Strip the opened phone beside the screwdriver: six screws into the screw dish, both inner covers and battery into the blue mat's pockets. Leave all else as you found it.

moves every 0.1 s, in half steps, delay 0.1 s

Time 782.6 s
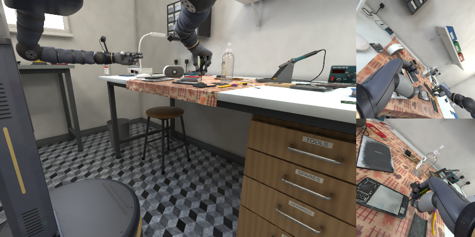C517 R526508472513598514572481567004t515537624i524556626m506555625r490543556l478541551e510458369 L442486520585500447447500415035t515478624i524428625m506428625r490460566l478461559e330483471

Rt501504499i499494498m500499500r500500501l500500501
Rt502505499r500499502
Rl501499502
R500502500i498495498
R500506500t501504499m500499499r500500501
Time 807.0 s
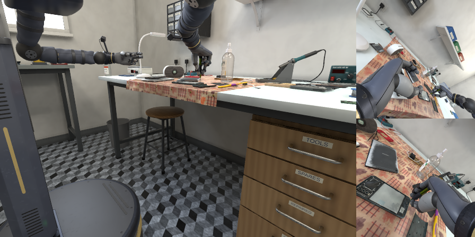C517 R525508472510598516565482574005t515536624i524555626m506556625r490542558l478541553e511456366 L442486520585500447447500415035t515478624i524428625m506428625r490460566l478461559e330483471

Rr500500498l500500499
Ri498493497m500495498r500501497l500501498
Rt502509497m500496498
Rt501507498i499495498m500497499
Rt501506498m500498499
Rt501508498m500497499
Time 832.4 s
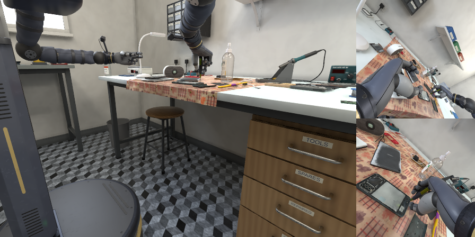C517 R525508472510598516564482574023t515528624i524566625m507566625r490540566l478539559e510457365 L441486519585500447447500415035t515478624i524428625m506428625r490460566l478461559e330483471

R499518502497584501500e457544582
R498518503497584501500e452538593
R496518502497576501500e453528588
R497518501497562501500e460516574
R500518500497542501500
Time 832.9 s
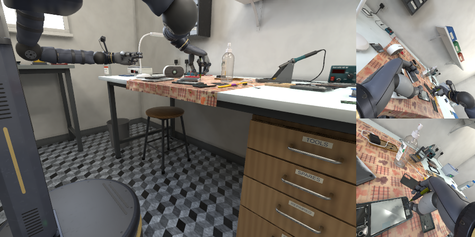C517 R525508473518598506598482509023t515528624i524566625m507566625r490540566l478539559e499468387 L441486520585500447447500415035t515478624i524428625m506428625r490460566l478461559e330483471

R501518498496520502500
hold
hold
hold
hold
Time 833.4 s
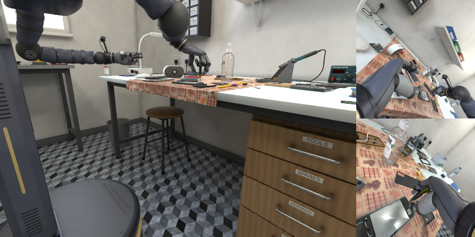C517 R525508473519598502598482490023t515528624i524566625m507566625r490540566l478539559e496469394 L441486520585500447447500415035t515478624i524428625m506428625r490460566l478461559e330483471

R498518499499500502500
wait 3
Rt500504500i500495500m500496500
hold
Ri500495500m500496500
Rt499503500i500495500m500496500
Rt499503500i500495500m500496500
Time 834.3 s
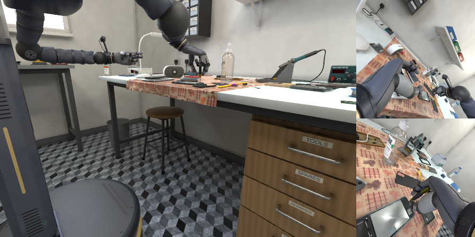C517 R524508473519598502598481490015t516532624i524561625m507562625r490540566l478539559e496469394 L441486520585500447447500415035t515478624i524428625m506428625r490460566l478461559e330483471

Rt500503500i500496500m500496500
Rt500504500m500496500
Rt500504500
Rt501504499i499496499m499498499
Rt501510496i499493497m499496497r500500497l501500498
Rt502515494i498491496m499493496
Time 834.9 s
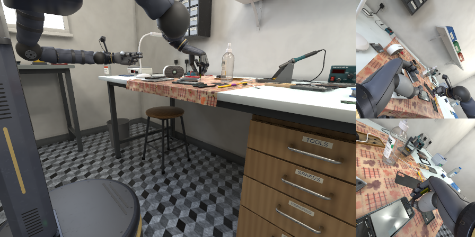C517 R524508473519598502598481490006t515535624i524556626m506557625r490540566l478539559e496469394 L441486520585500447447500415035t515478624i524428625m506428625r490460566l478461559e330483471

Rr500500497l501500497
R499516497t502515495r500500497
R501512498i498492498l501500498
R501508498t501515495r500500497l500500498
R500504500l500500498
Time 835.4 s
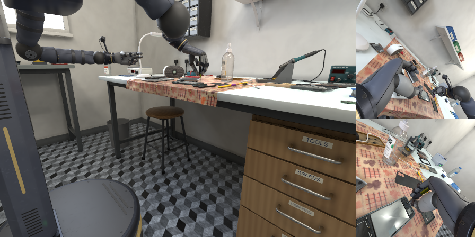C517 R524508473518598502598482490004t515537624i524555625m506556624r490540561l479539555e496469394 L442486520585500447447500415035t515478624i524428625m506428625r490460566l478461559e330483471

R500502500i498492497r500501497l500500498
R500500500i498491497m500493498l500501498
R500498500
R500496500t501513495i498492497m500495498r500501498l500501498
R500494500t501510497i499494498m500497499
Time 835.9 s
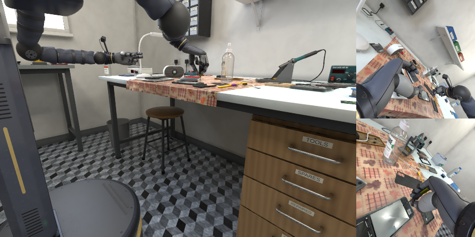C517 R525507473518598501598482490003t515537624i524554626m506555625r490541558l478540553e496468394 L442486520585500447447500415035t515478624i524428625m506428625r490460566l478461559e330483471

R500494500t500509498r500501499l500501499
R500494500t500508498i499495498m500498499r500501499l500501499
R500494500t500507498r500502499
R500496500t501506498i499497499m500498499r500501500
Rt501504498m500499499r500500502l501500502
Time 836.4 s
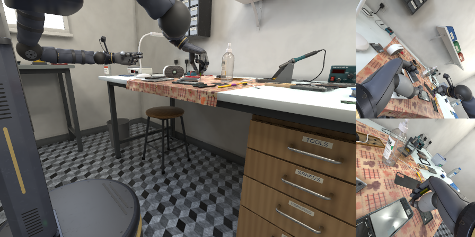C517 R525506473518598501598482490004t514536624i524554626m506556625r490543556l478542551e496468394 L442486520585500447447500415035t515478624i524428625m506428625r490460566l478461559e330483471

Rt501504499l501499503
Rr500499503
Rt501507498i499495498m500497499
Rt501509497i498495498r499500499l500500499
Ri498494498m500496499l500501498
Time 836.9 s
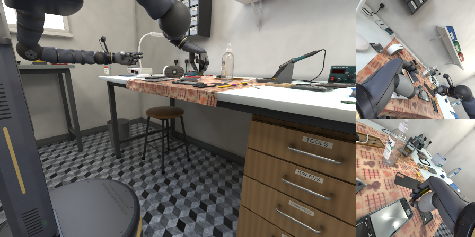C517 R525506473518598501598482490004t514536624i524554626m506556625r490541559l479541554e496468394 L442486520585500447447500415035t515478624i524428625m506428625r490460566l478461559e330483471

Rt501508498
Rr500501499
hold
Rt501506498i499495498m500498499
Rt501505499i499496499r500500501l500500501
Rt501504499l501499502
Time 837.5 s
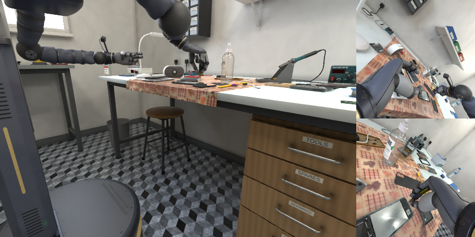C517 R525506473518598501598482490004t514536624i524554626m506556625r490543557l478542552e496468394 L442486520585500447447500415035t515478624i524428625m506428625r490460566l478461559e330483471

Rr500499502
Rr500499502l501499502
R500496493t500503499i499497498m500499499r500499502
R500488481502500501500r500499502l500499502
R501488465i499498499r500499502
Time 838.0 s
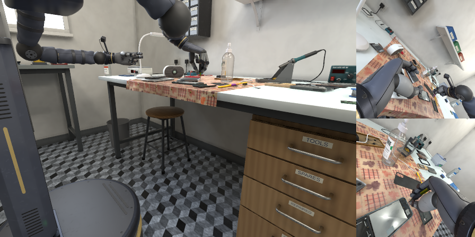C517 R524505472518598501598482490005t514535625i524555626m506556625r490541560l479540554e496468394 L442486520585500447447500415035t515478624i524428625m506428625r490460566l478461559e330483471

R502494449t501505498i499497499m500498499
R501498439t501508498i499495499m500496499r500501500
R503500436t501509497i499494498r500501498l501501498e514502438
R502502437t501510497i499493498m500495498r500500497e514500438
R502504442t501509498i499494498m500496498r500501497l501501498e509500442
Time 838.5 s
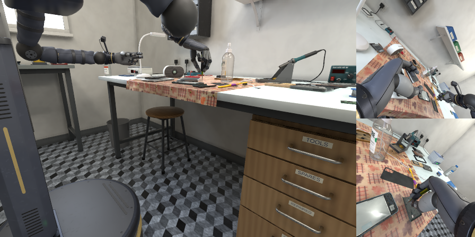C517 R525504457518598502598483490004t514536624i524554626m506556626r490541560l479540555e499469380 L442486520585500447447500415035t515478624i524428625m506428625r490460566l478461559e330483471

R501508453t501507498i498495498m500497498r500501497l500501498e503500454
R501514477t501506498i498496498e499502476
R500514496t501505499i499497499m500498499r499500500
R500508500t501504499r500500501l500499501
Rt501506498i499496498r500500502
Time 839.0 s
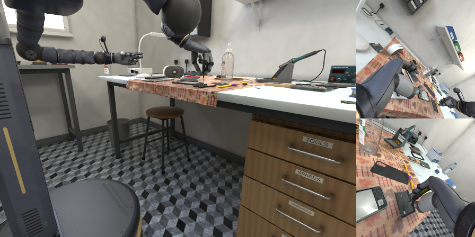C517 R525507449517598502598483490005t515536624i524555626m506556625r490542558l478541552e500470370 L442486520585500447447500415035t515478624i524428625m506428625r490460566l478461559e330483471

Rt501505498
Ri499496499l501500501
Rt501506499i499495499m500497499
Rt501510497i498493498m500495498r500500499l500501500
Rr500500498l500501498
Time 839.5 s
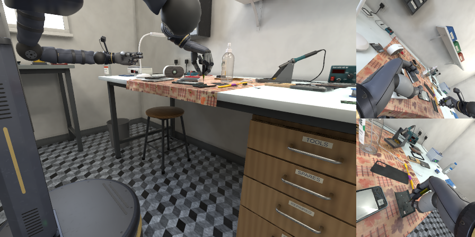C517 R525507449517598502598483490004t515536624i524554626m506556625r490542559l479540554e500470370 L442486520585500447447500415035t515478624i524428625m506428625r490460566l478461559e330483471

Rt501508498i498494498m500496498
Rt501506498i499495498
Rt501505499m500497499l500500501
Ri499496499m500498499r500500501
Rr500500502l500499502
Rt501505499r500499502
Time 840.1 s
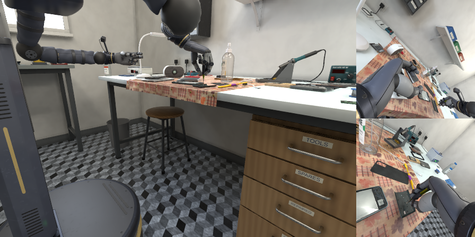C517 R525507449517598502598483490004t515536624i525554626m506556625r490542558l478541553e500470370 L442486520585500447447500415035t515478624i524428625m506428625r490460566l478461559e330483471

Rt500504499i499497499r500499502l501499502
R503502499505502496500t500503499m500498499r500499502
R507504500514502485500r500500502l501500502
R510506499520502477500t501503499r500500502l500500502
R511508498521502475500t501503499i499498499m500499499r500500502
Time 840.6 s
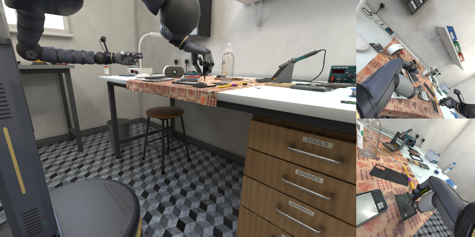C517 R527507449525597508596476487005t514535625i524554626m506556626r490541561l479540556e499471369 L442486520585500447447500415035t515478624i524428625m506428625r490460566l478461559e330483471

R510508499520502477500
R510508499519502479500r500499501l500500501
R507508500515500484500t501505499i499496499m500498499
R503506499508500491500t501506498m500497499r500500499l501500499
R503502499t501507498i499495498r500501498l501500498
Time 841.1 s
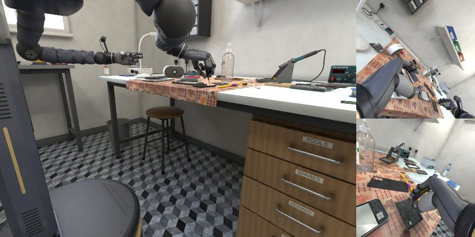C517 R530509450542588523590462481005t515536624i524555626m506556625r490540563l478540557e497473363 L442486520585500447447500415035t515478624i524428625m506428625r490460566l478461559e330483471

R500504500t501506498i499496498e506496502
R500504500t501505499r500501498
R500502500l500500499
R500502500t501507499i498495499m500497499
Rt501507498r499500499l500501499
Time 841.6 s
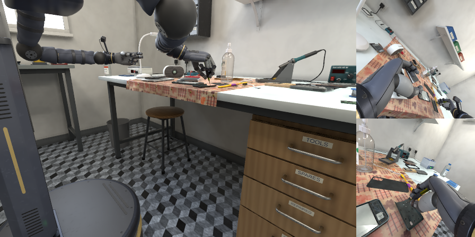C517 R530510450543587523590461481004t515536624i525554626m506556625r490542561l479540555e497473363 L442486520585500447447500415035t515478624i524428625m506428625r490460566l478461559e330483471

Rt501506499
Rt500505498i499495498
hold
Rt501504499i499497499m500498499r500500501l500499501
Rt501504499
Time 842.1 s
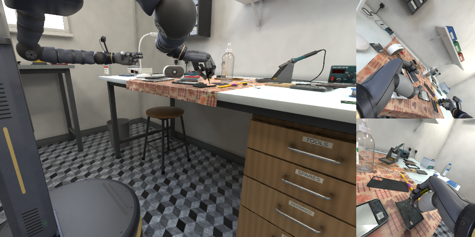C517 R530510450543587523590461481004t515536624i524554626m506556626r490541560l478541554e497473363 L442486520585500447447500415035t515478624i524428625m506428625r490460566l478461559e330483471

Rt501503499r500500502l501499502
hold
Rr500499502
Rt500503500m500499500l500500501
Rt500504499m500498499
hold
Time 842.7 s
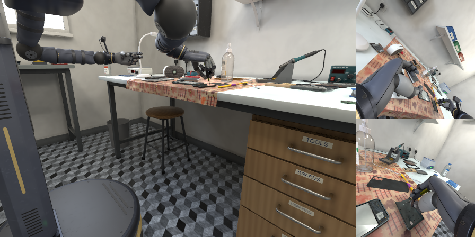C517 R530510450543587523590461481005t515535625i524554626m506556626r490541563l479540557e497473363 L442486520585500447447500415035t515478624i524428625m506428625r490460566l478461559e330483471

hold
R498500499m500499499
R497500498t501503500
R496498495
R498496496
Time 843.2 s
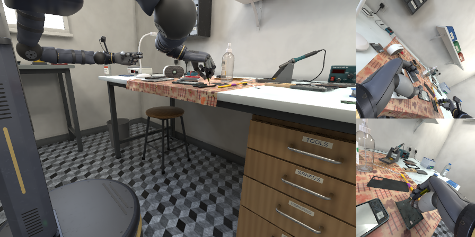C517 R530510450543587523590461481005t515535625i524554626m506556625r490540563l478540557e497473363 L442486520585500447447500415035t515478624i524428625m506428625r490460566l478461559e330483471

R497494498t500503499
R497490498i500498499r500500501
R498486499
R500486500l501500501
R501490498
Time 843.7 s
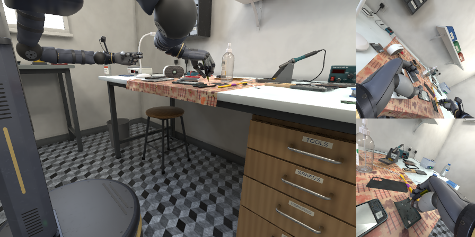C517 R529508449543587523590461481005t515535625i524554626m506556625r490540564l478540557e497473362 L442486520585500447447500415035t515478624i524428625m506428625r490460566l478461559e330483471

hold
R500500500
hold
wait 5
R507500504491500511500
R514500511480500523500
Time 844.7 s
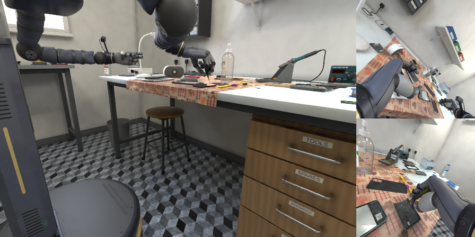C517 R529507449543587523590461481005t515535625i524554626m506557625r490540564l479540558e497472362 L442486520585500447447500415035t515478624i524428625m506428625r490460566l478461559e330483471

R516502515477500525500
R516502515477498525500t501504499
R515500514478498526500
R515500514478498526500e516480541
R516502513478500524500i499497499r500500499l500500499
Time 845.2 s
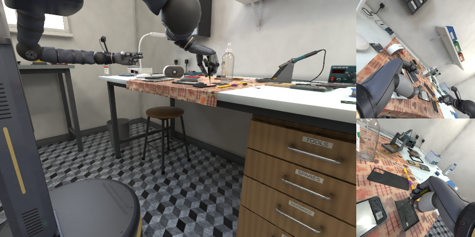C517 R532508452521598504597480488005t515535625i525554626m506557625r490540564l479540558e500470372 L442486520585500447447500415035t515478624i524428625m506428625r490460566l478461559e330483471

R516502515478500524500
R516504515477498525500
R516502513478498526500
R516504513479500525500
R515504514479500522500
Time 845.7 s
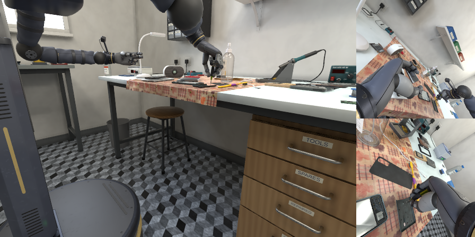C517 R536509455496598483600502491005t515535625i524554626m506557625r490540563l479539557e503464385 L442486520585500447447500415035t515478624i524428625m506428625r490460566l478461559e330483471

R508502510487500513500
R502502504
R499504497
R499504497
hold
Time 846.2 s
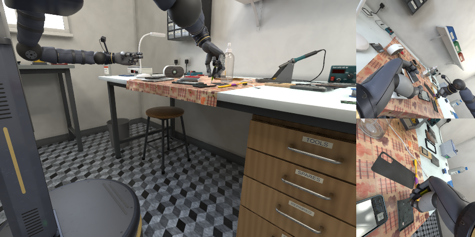C517 R537510456486595473599512490005t515535625i524554626m506557625r490540563l479539557e503461392 L442486520585500447447500415035t515478624i524428625m506428625r490460566l478461559e330483471

R500504500
hold
hold
hold
hold
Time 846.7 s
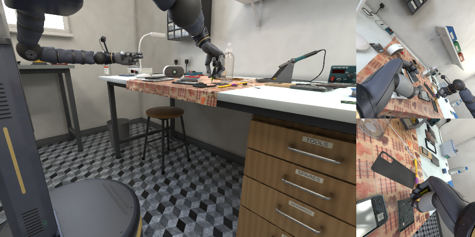C517 R537510456486595473599511490005t515535625i524554626m506556625r490540563l479539557e503462392 L442486520585500447447500415035t515478624i524428625m506428625r490460566l478461559e330483471

hold
hold
hold
hold
hold
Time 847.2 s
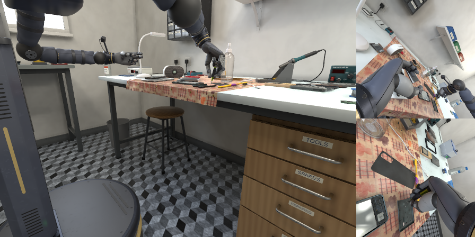C517 R537510456486595473599511490005t515535625i524554626m506556625r490540563l479539557e503462392 L442486520585500447447500415035t515478624i524428625m506428625r490460566l478461559e330483471

hold
R498500499
R497500498
R496500495
R496498495
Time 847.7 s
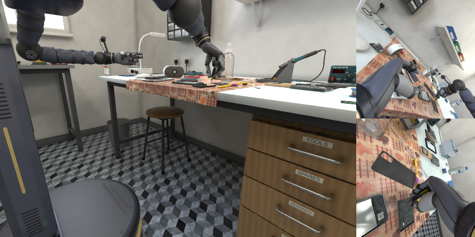C517 R537510456486595473599511490005t515535625i524554626m506556625r490540563l479539557e503462392 L442486520585500447447500415035t515478624i524428625m506428625r490460566l478461559e330483471

R497498498
R498494499
R498488499
R498484499
R498486499
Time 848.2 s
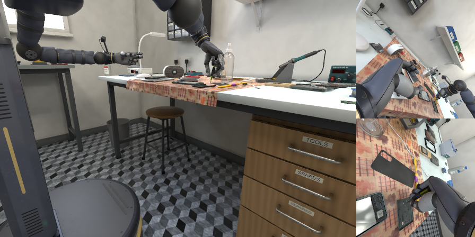C517 R536509455486595473599511490005t515535625i524554626m506556625r490540563l479539557e503462391 L442486520585500447447500415035t515478624i524428625m506428625r490460566l478461559e330483471

R500492500
hold
hold
hold
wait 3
R492490505504498498500
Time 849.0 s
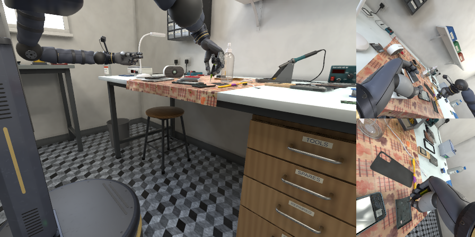C517 R536507455486595473599511490005t515535625i524554626m506556625r490540563l479539557e503462391 L442486520585500447447500415035t515478624i524428625m506428625r490460566l478461559e330483471

R485482509509496494500
R474486519513494487500e499506487
R465494528519492481500e494512487
R462498530521490478500
R459500531523490479500
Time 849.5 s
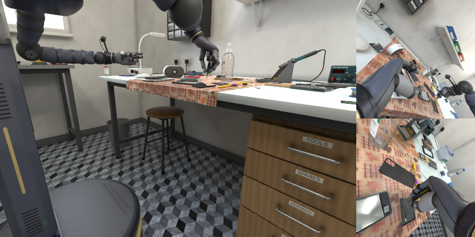C517 R531504460497598483600503496005t515535625i524554626m506556625r490540563l479539557e503463389 L442486520585500447447500415035t515478624i524428625m506428625r490460566l478461559e330483471

R461498532523492479500
R463500528522492481500
R473506520516494486500
R485512512507496493500
R494514506
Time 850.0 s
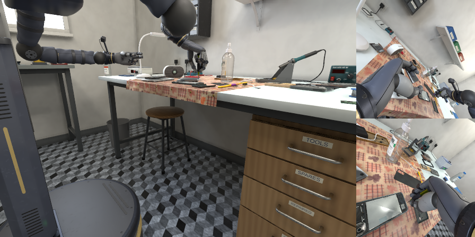C517 R522505468515599503599485502005t515535625i524554626m506556625r490540563l479539557e499469386 L442486520585500447447500415035t515478624i524428625m506428625r490460566l478461559e330483471

R497514501
R500508500
hold
R501500498
hold
hold
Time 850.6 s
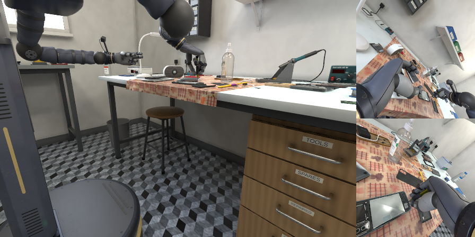C517 R521507469516599504599483503005t515535625i524554626m506556625r490540563l479539557e498470386 L442486520585500447447500415035t515478624i524428625m506428625r490460566l478461559e330483471

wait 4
R498500499500510500500
R497502498500516500500
R497502498500512500500
hold
hold
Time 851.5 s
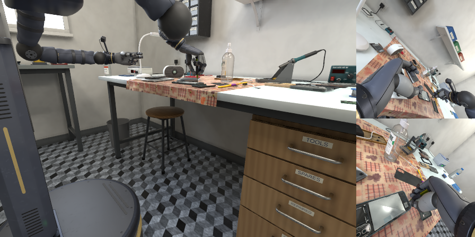C517 R520508469517599502599484495005t515535625i524554626m506556625r490540563l479539557e496470388 L442486520585500447447500415035t515478624i524428625m506428625r490460566l478461559e330483471

hold
hold
hold
hold
hold
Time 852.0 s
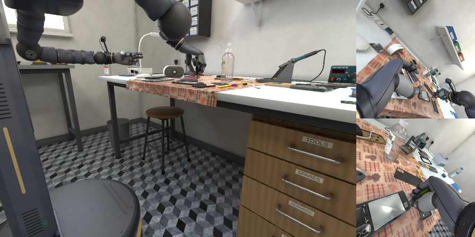C517 R520508468517599502598484495005t515535625i524554626m506556625r490540563l479539557e496470388 L442486520585500447447500415035t515478624i524428625m506428625r490460566l478461559e330483471

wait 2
R501502498
R501504498
R500504500
hold
Rt500505499m500498500r500501499
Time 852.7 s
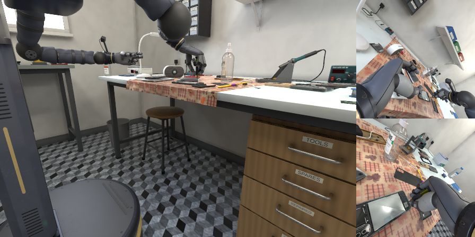C517 R520508468517599502598483495005t515535625i524554626m506556625r490540563l479539557e496470388 L442486520585500447447500415035t515478624i524428625m506428625r490460566l478461559e330483471

Rl500500499
hold
hold
Rt500504499
Rt500503499i499498499r500500501l501500501
hold
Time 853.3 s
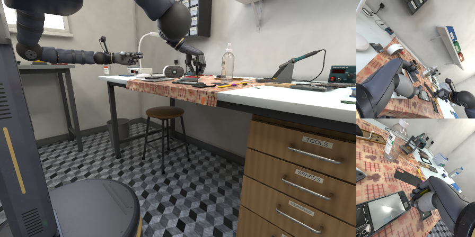C517 R521508468517599502598483495005t515535625i524554626m506556626r490541562l478539556e496470388 L442486520585500447447500415035t515478624i524428625m506428625r490460566l478461559e330483471

Rm500499499r500499501
Rt500503499l500500501
hold
Rt500506498m500498499
Rt501508498i499496499m500496499r500501499l500500499
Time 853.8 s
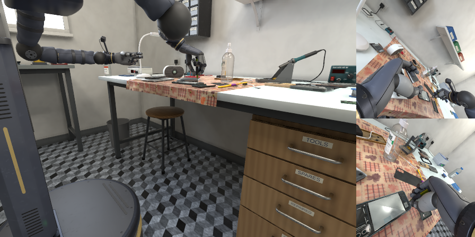C517 R521508468517599502598483495005t515535625i524554626m506557625r490540564l479539558e496470388 L442486520585500447447500415035t515478624i524428625m506428625r490460566l478461559e330483471

Rt501510497i499495498m500495498r500500497l501500498
R501500498t501511497i499494498
R501498498t501509497i499495498r500500497l501501498e507494500
R500498500i499496499r500500497l500501498
Rt501507498m500497499l500500498
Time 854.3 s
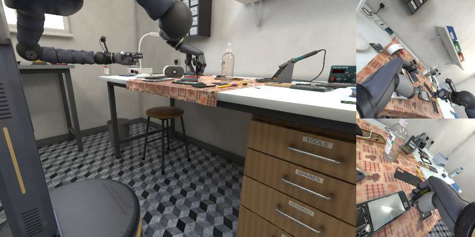C517 R521508468517599502598484495004t515536624i525554626m506556625r490541560l479540555e497470388 L442486520585500447447500415035t515478624i524428625m506428625r490460566l478461559e330483471

Rr500501498l500501498
hold
R500502500t500505499i499497499r500501500l500501500
R500504500m500498499r500500502l500499501
R500504500t500504499i499498499r500500503l500499502
Rl501499502
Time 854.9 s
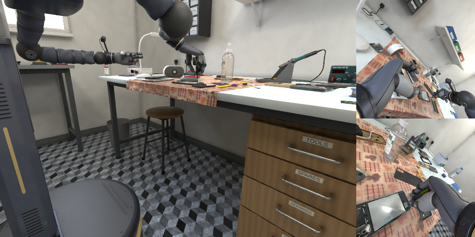C517 R521508468517599502598483495005t515535625i524554626m507556626r490541559l478540554e497470388 L442486520585500447447500415035t515478624i524428625m506428625r490460566l478461559e330483471

Rt500503499r500500502l501499502
Rr500499502l500500502
Rl500500502
Rt501506498l500500501
Rt501508498i499497499m499497499r500500499l500500499
Ri499496499r500501498
Rt501509497m500496498l501501498
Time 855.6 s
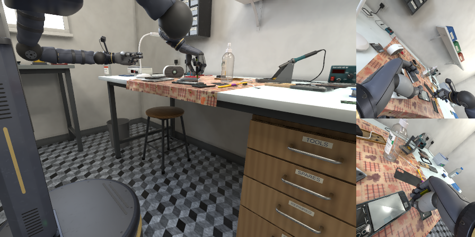C517 R521508468517599502598483495005t515536624i524554626m506556625r490540562l478540556e497470388 L442486520585500447447500415035t515478624i524428625m506428625r490460566l478461559e330483471

Rr500501497l501501498
Rt501507498l500501498
Rt500506499m500497499
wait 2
R500500500t501505498i499497499r499500501l501499501
R500498500t501504499m500498499
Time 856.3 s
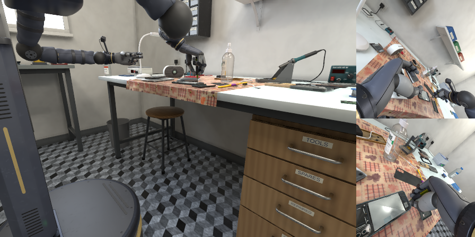C517 R521508468517599502598483495004t515536625i524554626m507556626r490542559l478541554e497470388 L442486520585500447447500415035t515478624i524428625m506428625r490460566l478461559e330483471

R500498500i499498499r500500502l501499502
Rt500504499r500500502
Rt500503499r500499503l500500502
hold
R500502500
